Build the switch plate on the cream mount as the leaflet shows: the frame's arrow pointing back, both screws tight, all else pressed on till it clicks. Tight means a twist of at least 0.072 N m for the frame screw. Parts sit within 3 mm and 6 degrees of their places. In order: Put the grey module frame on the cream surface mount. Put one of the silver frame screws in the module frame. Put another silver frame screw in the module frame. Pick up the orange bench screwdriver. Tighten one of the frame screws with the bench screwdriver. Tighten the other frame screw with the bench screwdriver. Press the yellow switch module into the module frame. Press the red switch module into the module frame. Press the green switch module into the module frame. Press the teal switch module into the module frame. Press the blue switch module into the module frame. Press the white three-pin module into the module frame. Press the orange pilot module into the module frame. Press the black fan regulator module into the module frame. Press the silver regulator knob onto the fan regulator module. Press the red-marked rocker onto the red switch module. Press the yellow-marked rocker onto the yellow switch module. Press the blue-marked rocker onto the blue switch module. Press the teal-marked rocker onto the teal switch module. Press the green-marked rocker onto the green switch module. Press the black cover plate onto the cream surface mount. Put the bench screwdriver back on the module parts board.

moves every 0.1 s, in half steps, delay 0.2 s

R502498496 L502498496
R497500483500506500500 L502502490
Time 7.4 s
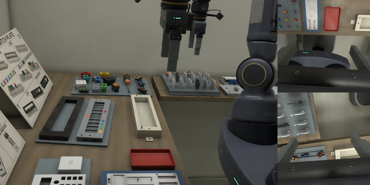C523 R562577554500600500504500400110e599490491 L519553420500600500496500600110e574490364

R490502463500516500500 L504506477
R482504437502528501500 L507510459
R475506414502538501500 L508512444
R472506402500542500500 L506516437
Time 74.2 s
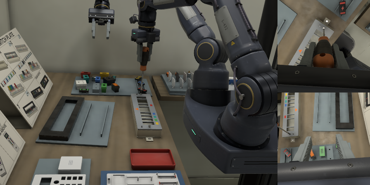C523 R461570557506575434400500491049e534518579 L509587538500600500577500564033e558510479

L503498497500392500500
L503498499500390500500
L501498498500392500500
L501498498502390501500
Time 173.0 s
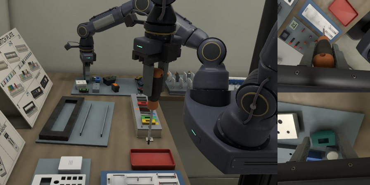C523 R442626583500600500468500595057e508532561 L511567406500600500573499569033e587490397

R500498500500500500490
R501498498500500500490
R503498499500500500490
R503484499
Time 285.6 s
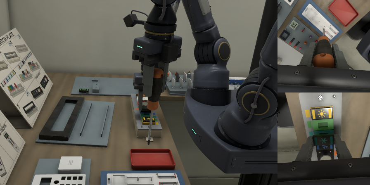C523 R513617487501600500401501490042e536494526 L511567405500600501573499569033e586489398

R502502501
R502506501
R502510501
R502510501
R501510503501500503500
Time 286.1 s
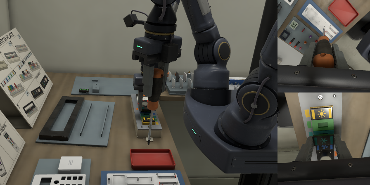C523 R513618487501600500401501489042e535494526 L511567405500600501573499569033e586489398

R501510503
R502508501
R502508501
R502508501
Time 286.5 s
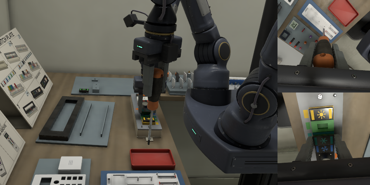C523 R513620487500600500401500489042e534495524 L511567405500600501573499569033e586489398

R502510501
R502510501
R502510501
R502514501
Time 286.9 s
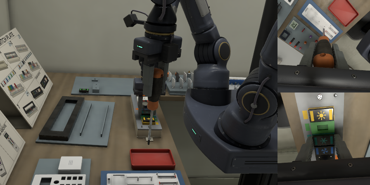C523 R513622487500600500401500489042e533496522 L511567405500600501573499569033e586489398

R502500501
hold
hold
hold
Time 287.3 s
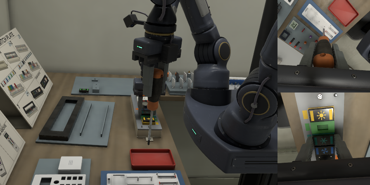C523 R513622487500600500401500489042e533496522 L511567405500600501573499569033e586489398

hold
hold
R502498501
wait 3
R502500501500500500515
R502500501500500500512
hold
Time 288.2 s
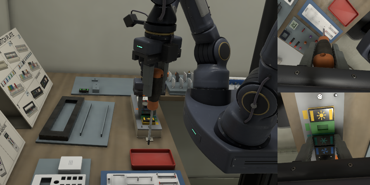C523 R513622487500600500401500489042e533496522 L511567405500600501573499569033e586489398

hold
R499496502
R495476506
R484458517500500500496
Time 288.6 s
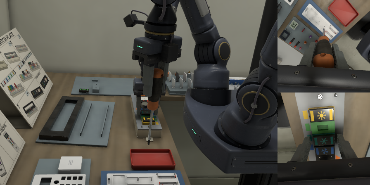C523 R514622487500600500401500489054e532496522 L511567405500600501573499569033e586489398

R460460541
R437476562
R423490573500502500500
R422496575
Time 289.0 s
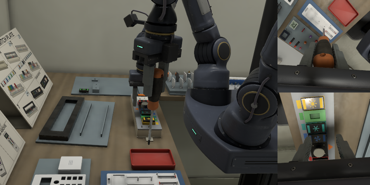C523 R507615493500600500401500489050e536494529 L511567405500600501573499569033e586489398

R422498575
R421498574499502502500
R422500575
R422500577
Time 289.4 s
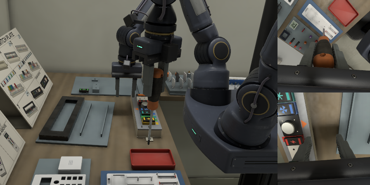C523 R490614509500600500400500490050e533497538 L511567405500600501573499569033e586489398

R423500573502502501500e469528530
R423498573
R423498573
R421498574
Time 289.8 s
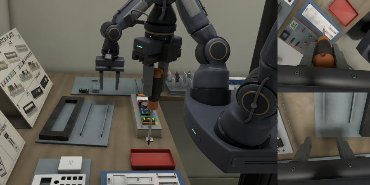C523 R473614524500600500400500492050e527502545 L511567405500600501573499569033e586489398

R421500574499502502500
R422500575
R430504567
R441512557502502501500
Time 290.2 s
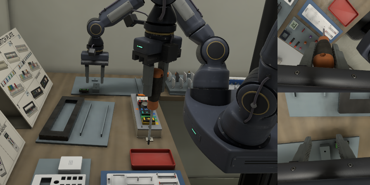C523 R456614540500600500400500493050e520509550 L511567405500600501573499569033e587489398

R462522536
R480528520
R495518506
R499506502
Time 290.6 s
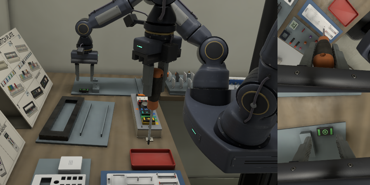C523 R445618551500600500400500493050e513518553 L511567406500600500573499569033e587489398

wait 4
R503498499
hold
hold
R501508498
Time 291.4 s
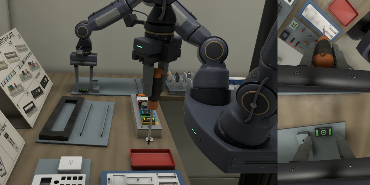C523 R445620551500600500400500493050e512520553 L511567405500600501573499569033e587489398

R501518498
R503526499
R502530501
R502528501
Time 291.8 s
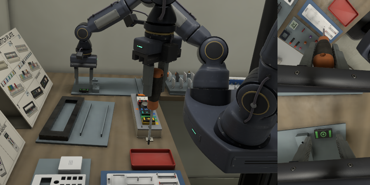C523 R444622551500600500400500493050e511521553 L511567405500600501573499569033e587489398

R502524501
R503518499
R501512498
R501506498
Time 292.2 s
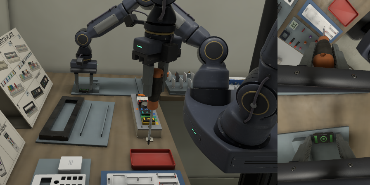C523 R445628551500600500400500493050e509524553 L511567405500600500573499569033e587489398

hold
hold
hold
R502498501498498499460
R502498501498498499460
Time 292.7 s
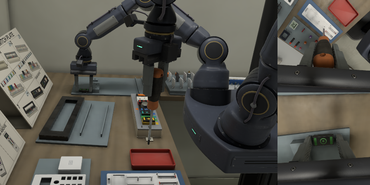C523 R444630551500600500400500493050e508525552 L511567405500600501573499569033e587489398

R503498499500500500460
R503498499500500500460
R503498499500500500490
R502498501500500500490
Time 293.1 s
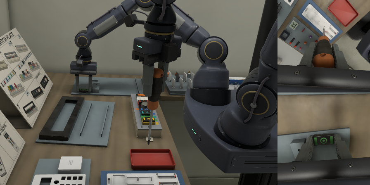C523 R445630551500600500400500493042e508525553 L511567405500600500573499569033e587489398

R502498501500500500490
hold
R501486498
R501462498
R509434491
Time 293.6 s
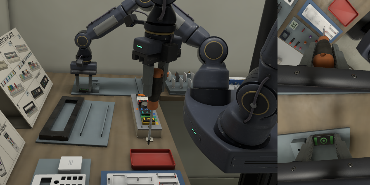C523 R445630551500600500400500493042e508525553 L511567405500600500573499569033e587489398

R524418480e538448498
R542424460e547440493
R562458440e544446485
R575484426500498500500e540452479
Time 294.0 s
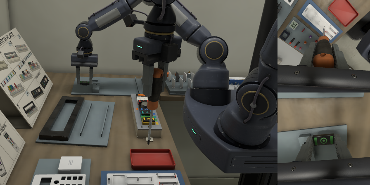C523 R446618549500600500400500493042e513517552 L511567406500600500573499569033e587489398

R579494422e538458478
R579498422e535464476
R578500423500500500500e530468476
R581498422
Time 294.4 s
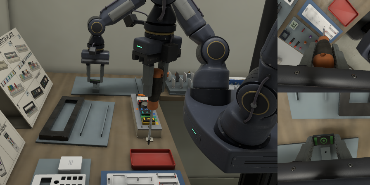C523 R461612534499600500400499492042e523506548 L511567405500600500573499569033e586489398

R581498422
R581498422
R578498423501498498500
R579498422
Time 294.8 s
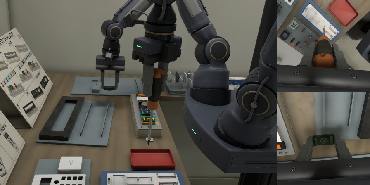C523 R478612518499600500400499492042e529500543 L511567405500600500573499569033e586489398

R578500423
R578500425
R578500423
R574500428e510492463
